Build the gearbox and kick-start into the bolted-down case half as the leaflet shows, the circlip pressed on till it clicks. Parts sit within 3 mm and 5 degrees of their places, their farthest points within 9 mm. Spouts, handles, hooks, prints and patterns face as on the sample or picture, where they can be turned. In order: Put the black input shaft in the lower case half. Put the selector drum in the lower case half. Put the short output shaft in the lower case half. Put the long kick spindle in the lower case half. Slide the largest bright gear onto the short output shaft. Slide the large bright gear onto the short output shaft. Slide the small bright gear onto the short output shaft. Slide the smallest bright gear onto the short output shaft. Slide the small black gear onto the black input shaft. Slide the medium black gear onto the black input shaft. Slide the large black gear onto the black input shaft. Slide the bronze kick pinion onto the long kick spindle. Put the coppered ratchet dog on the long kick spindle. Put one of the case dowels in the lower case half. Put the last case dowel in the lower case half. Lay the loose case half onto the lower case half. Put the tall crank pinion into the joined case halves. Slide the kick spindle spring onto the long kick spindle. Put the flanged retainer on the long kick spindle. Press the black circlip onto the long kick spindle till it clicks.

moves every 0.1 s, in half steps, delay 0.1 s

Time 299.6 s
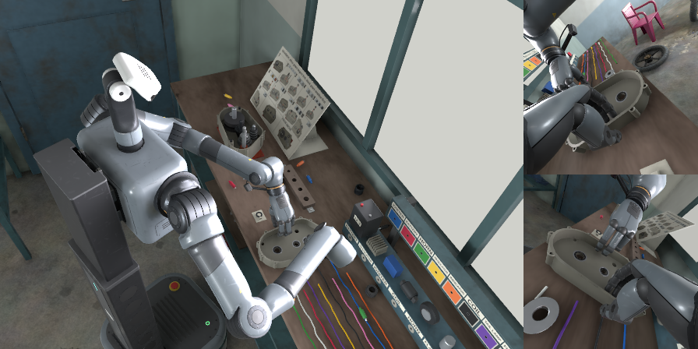C549 R557820442498600503473497596024t517527624i525567625m506567624r487540566e503758360 L530819469502600497452503588024t517474624i525433625m506433625r487460566e438766528

hold
Rt500504500i500497500m500498500 Lt500497500i500504500m500503500
Rt500506500i499495500m500495500 Lt500495500i499506500m500505500
Rt500506500i499494500 L500500500t500495500m500505500
Rt500506500i499494500m500495500 Lt500495500i499506500m500505500
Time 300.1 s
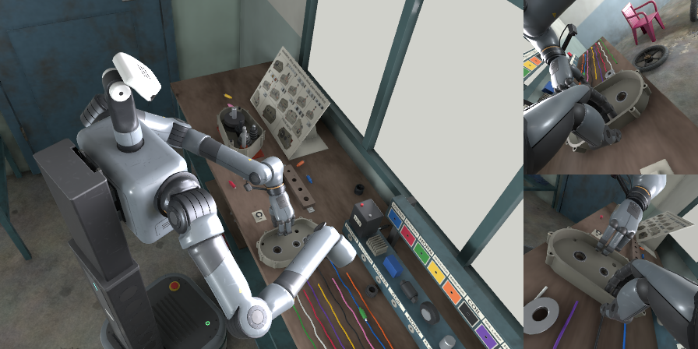C549 R557820442498600503473497596017t517530624i525563625m506564624r487540566e503758360 L530819469502600497452503588017t517471624i525437625m506436625r487460566e438766528

Rt500505500i499494500m500495500 Lt500495500i499506500m500505500
Rt500505500i499494500m500495500 Lt500496500i499506500m500505500
Rt500506500i499494500m500495500 Lt500495500i499507500m500505500
Rt500506500i499494500m500495500 Lt500495500i499506499m500505500
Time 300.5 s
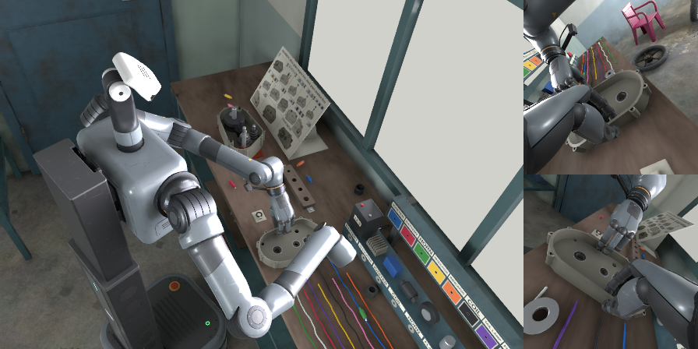C549 R557820442498600503473497596005t517536624i524557625m506558625r487540566e503758360 L530819469502600497452504588006t517465624i524443625m506442625r487460566e438766528

Rt500501499i500498499m500495500 Lt500495500i500502499m500505500
Rt500507498i500494498m500498499 Lt500499499i500505498m500501499
Rt502519492i499489495m500493495r500500498 Lt501488496i499510497m500505497r500500499
Rt504530486i499484493m500488492r500500497 Lt503477490i499516494m500510494r500500497
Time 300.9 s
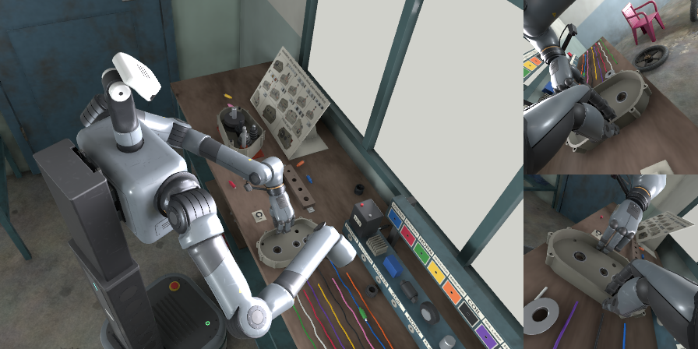C549 R557820442498600503473497596002t517538624i524555625m506556625r487540566e503758360 L530819469503600497452504588002t517463624i524445625m506444625r487460566e438766528

Rt504532484i499482492m500487492 Lt504470486i498519492m500514492
Rt504530485m500487493r500500497 Lr500500497
Rr500500497 Li498519492r500500497
Lm500513493
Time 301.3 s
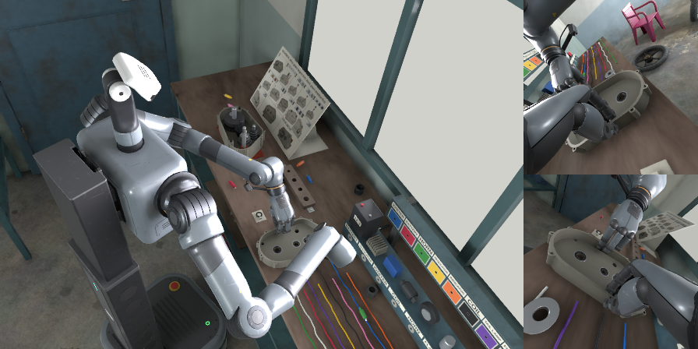C549 R557820442498600503473497596000t516540623i524555625m506555624r487540563e503758360 L530819469502600497452504588000t517462623i524446625m506446624r487460563e438766528

Rr500500497 Lr500500497
hold
Lt505471486r500500497
R500496500t505529486r500501497
hold
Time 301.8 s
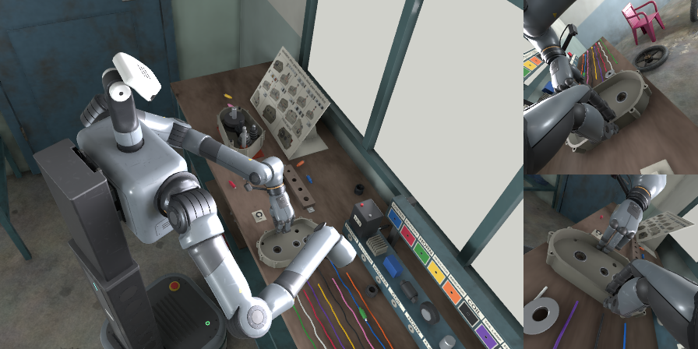C549 R557820442498600503473497596000t516540623i524555625m506555624r487541559e503758360 L530819469502600497452504588000t517462623i524447626m506446624r487460559e438766528

Lr500499498
hold
Rr500502499
R498492500 L500494500r500498499
R498482500 L498482502
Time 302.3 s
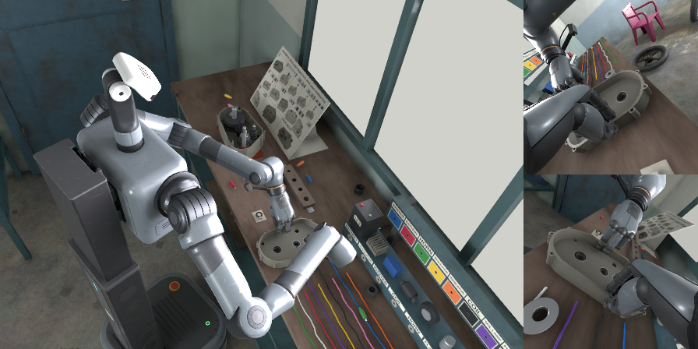C549 R557820442498600503473497596000t517540623i524555625m506555624r486543556e503758360 L530819469502600497452504588000t517462623i524447626m506446624r487458557e438766528

R497470506 L497468506
R496458515 L496458515
R490452531 L490454533500502500500
R480454555 L483454558
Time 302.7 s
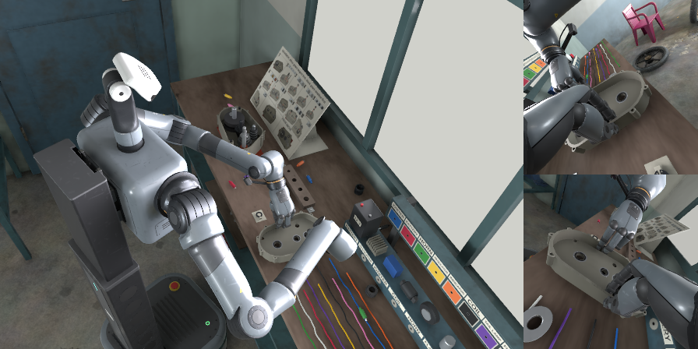C549 R556812446498600503473496596000t517540623i524555625m506555624r486543556e504756359 L529811473503600497453504588000t517462623i524447626m506446624r486457556e437764532

R474458572500502500500 L475458574500502500500
R471460580 L472460582e464480551
R467462579500502500500 L468464582500502500500e464478549
R463464577 L465464581
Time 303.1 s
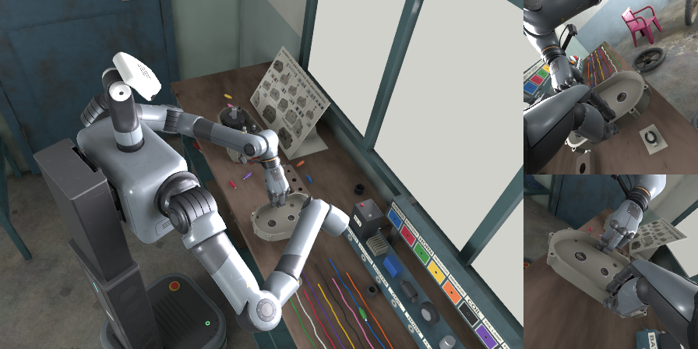C549 R550803463498600503475497597000t517540623i524555625m506555624r486543556e510756365 L523802490503600497454504589000t517462623i524447626m506446624r486457556e429760543

R461464577500502500500 L461464579500502502500
R459462575500504500500 L459464577500504502500
R455462574 L457464578
R450464572 L453464576
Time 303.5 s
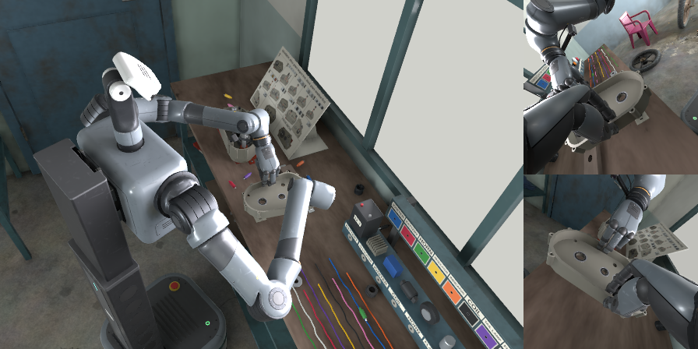C549 R541795480498600503476497597000t517540623i524555625m506555624r486543556e517758373 L514794508503600497456504590000t517461623i524446626m506446624r486457556e418756551

R448464569502502498500 L450466572502502500500
R446462567 L448464571
R443462565500502500500 L444464569500502502500
R441464562 L441466566500502502500
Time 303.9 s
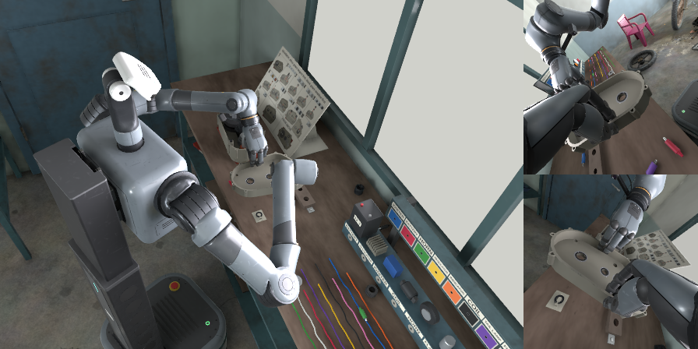C549 R529787495499600503478497597000t517540623i524555625m506555624r486543556e522760385 L503787523503600497457504590000t517461623i524446626m506446624r486457556e406753557

R439464560500504500500 L439466564500502502500
R436462556 L435464562500502502500
R432462555 L433464559500502500500
R432464551500502500500 L430466555500502502500
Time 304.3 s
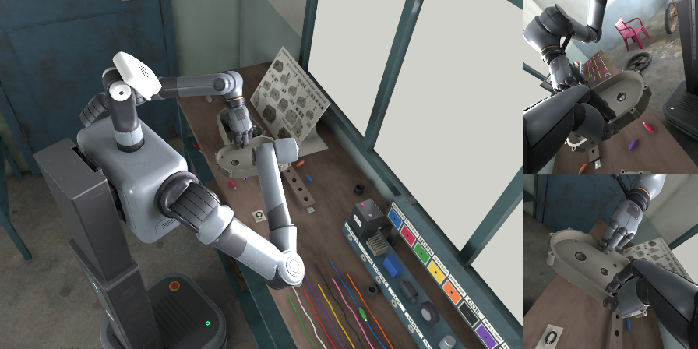C549 R514779508499600503479497598000t517540623i524555625m506555624r486543556e526763399 L489779537503600497458504591000t517461623i524446626m506446624r486457556e393748561

R429466549 L428466555500502502500
R425468547502502500500t506529486i498481491e499512577 L426470553t506471486i498520491e434466506
R423474544500504500500 L423478550500502502500
R420484542 L419486548500504502500
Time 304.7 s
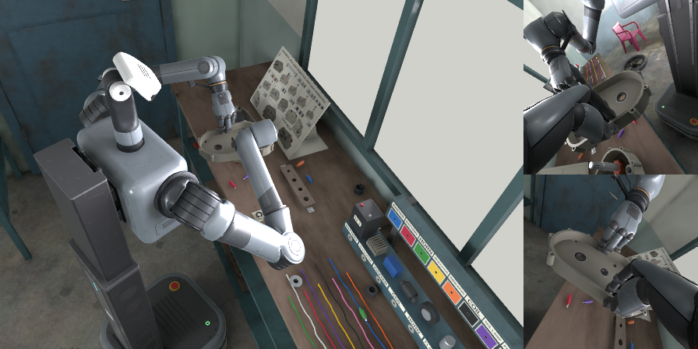C549 R498773519499600503481497598000t517540623i524555625m506555624r486543556e527765416 L473773548503600497460504592000t517461623i524446626m506446624r486457556e379742562

R430490535500502500500 L428492541
R449494524 L447496529
R471498512 L470498516
R490500501 L489500507
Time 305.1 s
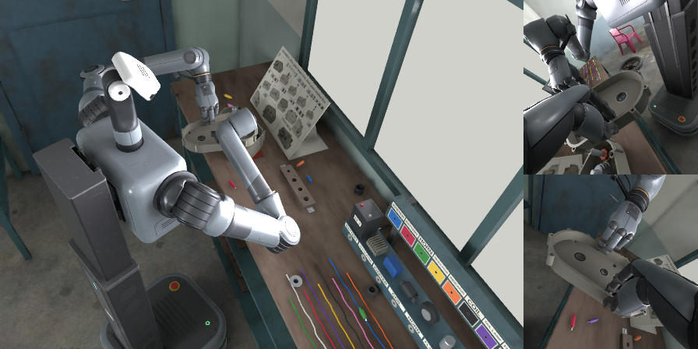C549 R485772525499600503482497598000t517540623i524555625m506555624r486543556e525765426 L461772554503600497461504592000t517461623i524446626m506446624r486457556e368738560

hold
hold
hold
B500500499
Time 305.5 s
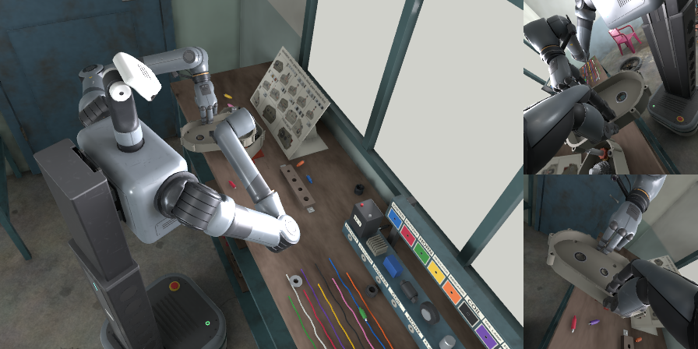C549 R485772525499600503482497598000t517540623i524555625m506556624r486543556e525765426 L461772554502600497461504592000t517461623i524446626m506446624r486457556e368738560

B500500495
R504500498 B500500489
B500500482
B500500476
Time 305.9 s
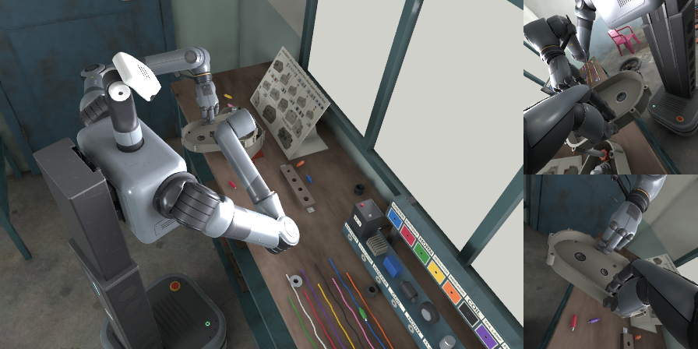C549 R488772523499600503485497599000t517540623i524555625m506556624r486543556e524765423 L464772553502600497464504593000t517461623i524446626m506446624r486457556e372738561

L502500500502500500500 B500500471
R503500496500502500500 B500500466
B500500461
B500500456
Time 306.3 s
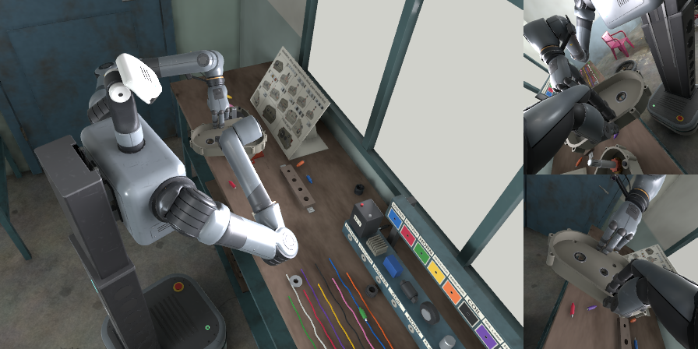C549 R496772515499600504496496600000t517540623i524555625m506556624r486543556e522766412 L475772547502600497474503597000t517461623i524446626m506446624r486457556e385738565

B500500451
L502500500 B500500447
B500500442
R503498496 B500500438
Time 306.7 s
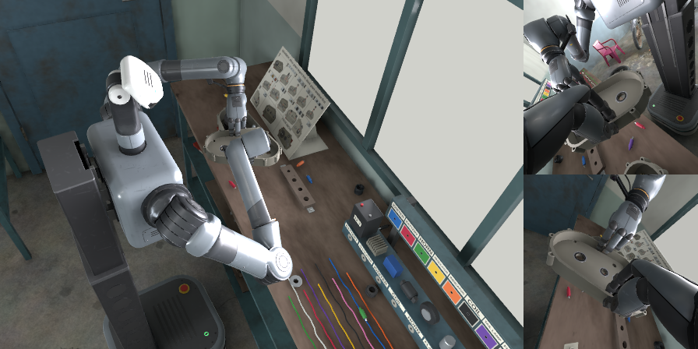C549 R507772501500600504512496599000t517540623i524555625m506556624r486543556e516766395 L492772537502600497490503599000t517461623i524446626m506446624r486457556e405738569

B500500434
L502500500 B500500431
B500500428
R502500496t505528486i498480491 B500500425
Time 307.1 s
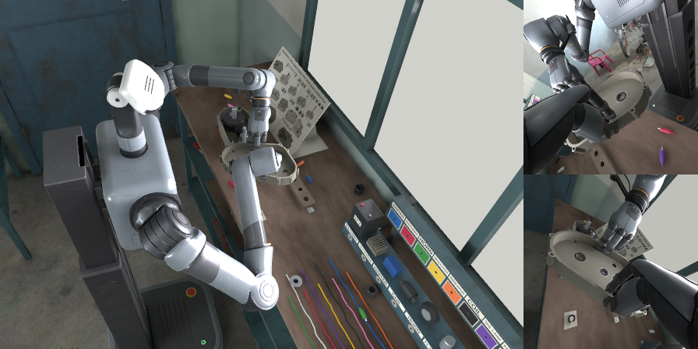C549 R518772481501600504532496595000t517540623i524555625m506556624r486543556e505765376 L511772519501600496511503599000t517461623i524446626m506446624r486457556e433738568

B500500422
B500500420
B500500418
B500500416
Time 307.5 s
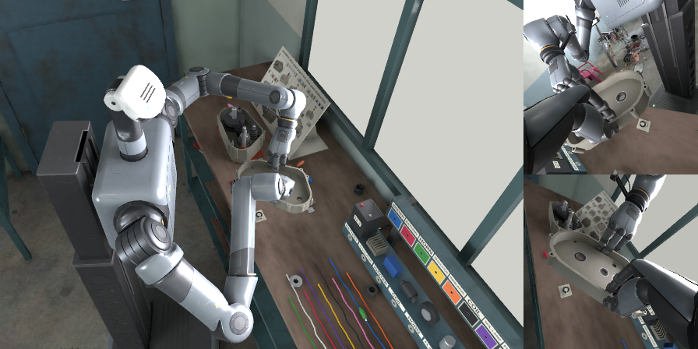C549 R525772455501600503554496584000t517540623i524555625m506556624r486543556e487765356 L527772493500600496535503594000t517461623i524446626m506446624r486457556e463738560

B500500415
B500500415
L500500500500500500500 B500500414
B500500415
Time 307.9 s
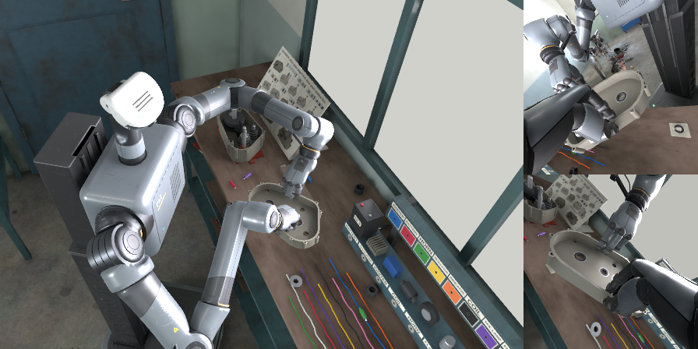C549 R525772427502600503574496567000t517540623i524555625m506556624r486543556e463765341 L537772463499600496558504582000t517461623i524446626m506446624r486457556e493738544

Li498521490m500512493 B500500415
B500500416
B500500417
B500500419
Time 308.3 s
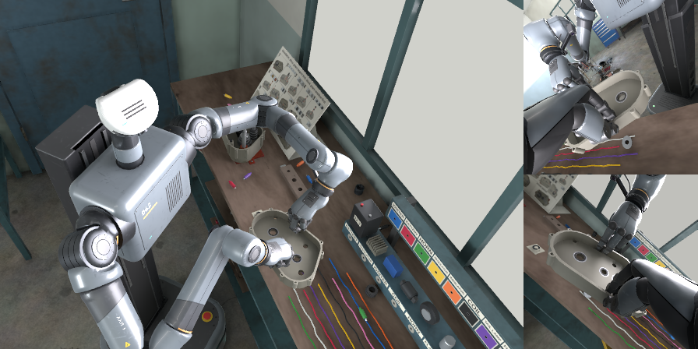C549 R518772399503600502589496546000t517540623i524555625m506556624r486543556e436765332 L539772432498600497577504564000t517461623i524446626m506446624r486457556e517738521

B500500422
B500500424
B500500428
B500500431
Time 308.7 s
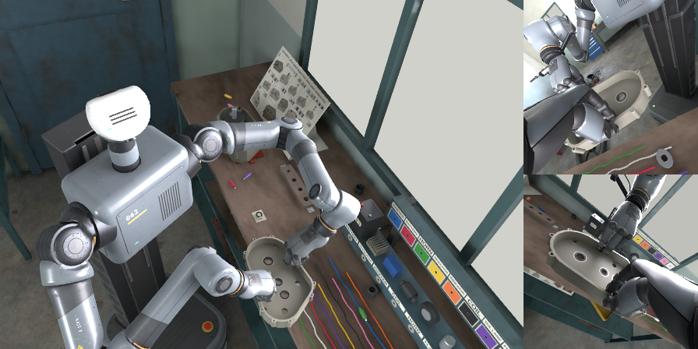C549 R506772377503600502597496524000t517540623i524555625m506556624r486543556e411765331 L534772403497600497589504545000t517461623i524446626m506446624r486457556e533738496

B500500435
B500500438
Rt504527487 B500500442
B500500447
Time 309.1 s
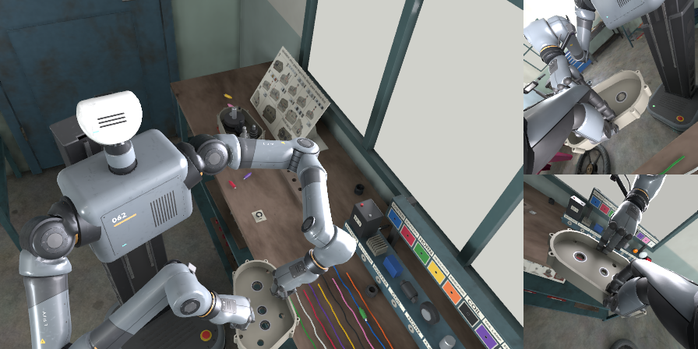C549 R492772361504600501600496505000t517540623i524555625m506556624r486543556e390765334 L525772382497600498596504527000t517461623i524446626m506446624r486457556e542738472

L502500502 B500500452
B500500457
B500500462
B500500467
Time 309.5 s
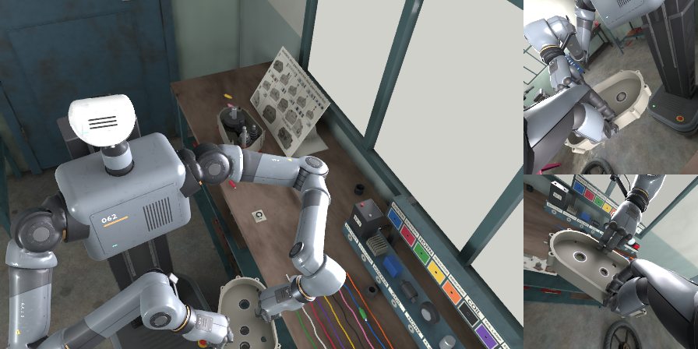C549 R481772351504600500600496492000t517540623i524555625m506556624r486543556e376766338 L516771368497600498599504513000t517461623i524446626m506446624r486457556e545738455

R498500498 B500500472
B500500477
B500500484
R500500500 L504502502500498500500 B500500490
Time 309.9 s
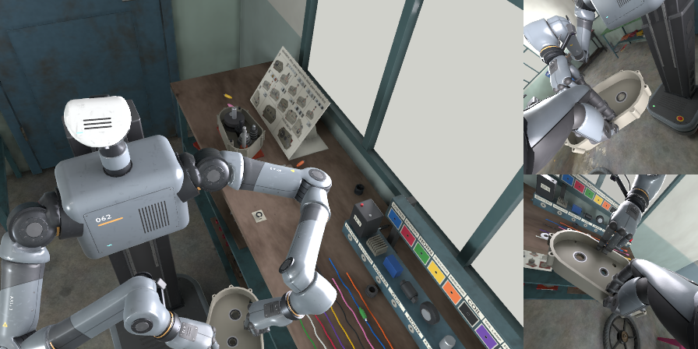C549 R474772347504600500599496485000t517540623i524555625m506556624r486543556e369766342 L510771361496600499600504506000t517461623i524446626m506446624r486457556e546738446

B500500495
L502500502 B498500499
B492500500
B485500501
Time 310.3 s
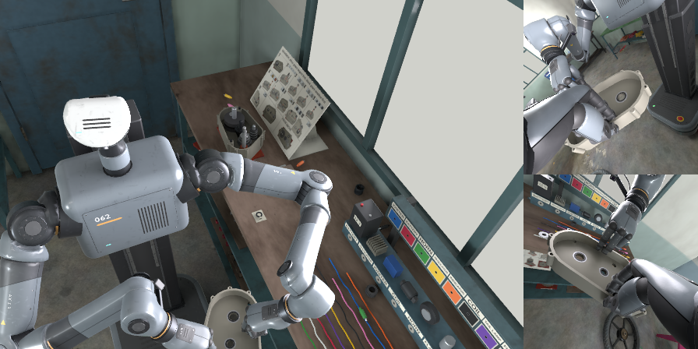C549 R474772347504600500599497484000t517540623i524555625m506556624r486543556e367766343 L510772361496600499600504506000t517461623i524446626m506446624r486457556e545738446

B478500500
B471500500
B465500500
Lt506471486m500512494 B459500500
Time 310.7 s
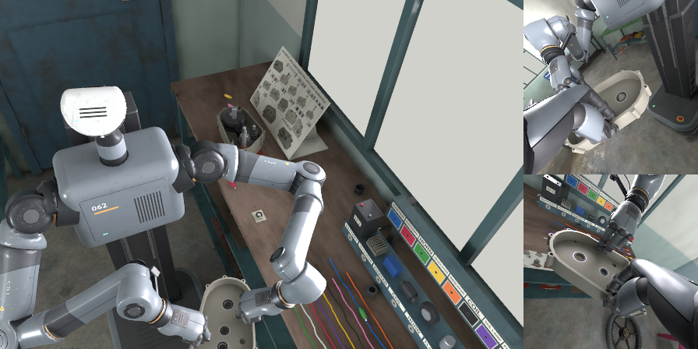C549 R469772359504600500599496484000t517540623i524555625m506556624r486543556e362765354 L504772372496600499600504506000t517461623i524446626m506446624r486457556e540738458

B454500500
B449500500
B444500500
B440500500
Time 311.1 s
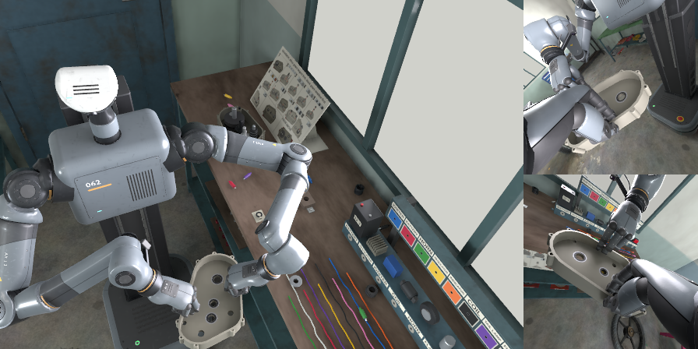C549 R459772379504600500599496484000t517540623i524555625m506556624r486543556e353766375 L495772393496600499600504506000t517461623i524446626m506446624r486457556e531738478

B436500500
B434500500
B431500500
B430500500
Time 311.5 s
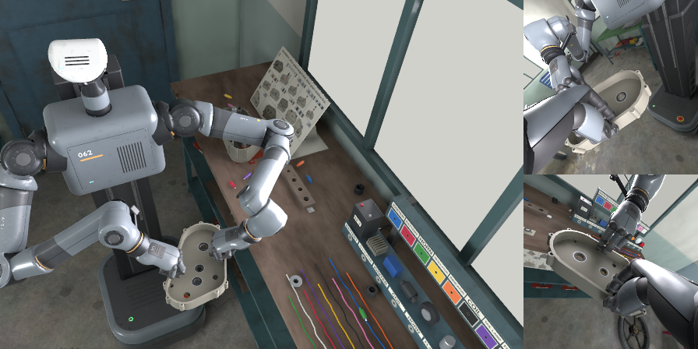C549 R447772406504600500599496484000t517540623i524555625m506556624r486543556e341766402 L483772419496600499600504506000t517461623i524446626m506446624r486457556e519738505

B429500500
B428500500
B430500500
Ri498479490 B432500500
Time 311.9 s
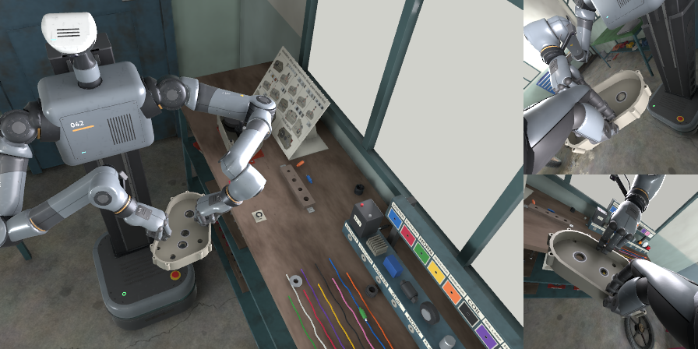C549 R434772435504600500599496484000t517540623i524555625m506556624r486543556e328766430 L470771449496600498600504506000t517461623i524446626m506446624r486457556e506738533

B433500500
B435500500
B438500500
B442500499
